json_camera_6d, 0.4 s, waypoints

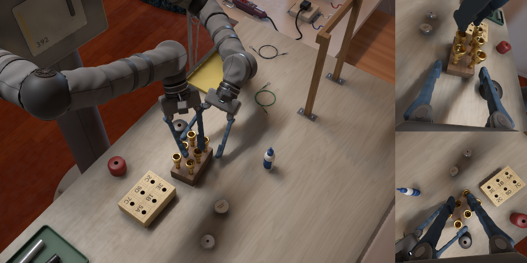R -14 43 1248, 23 87 43, -92 33 -20, 31. L 12 39 1360, -44 89 8, -87 -45 19, 100. Camera 1161, -4 -58 -81
{"right": {"position": [-0.014, 0.043, 1.248], "rotation": [0.314, 0.352, -0.882, -0.922, 0.334, -0.196], "gripper": 0.031}, "left": {"position": [0.012, 0.039, 1.360], "rotation": [-0.205, -0.012, -0.979, -0.875, -0.447, 0.188], "gripper": 0.100}}

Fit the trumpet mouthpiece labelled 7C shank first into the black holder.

{"right": {"position": [-0.038, 0.025, 1.274], "rotation": [0.267, 0.593, -0.759, -0.957, 0.256, -0.136], "gripper": 0.031}, "left": {"position": [0.010, 0.045, 1.361], "rotation": [-0.206, -0.011, -0.979, -0.876, -0.444, 0.189], "gripper": 0.060}}
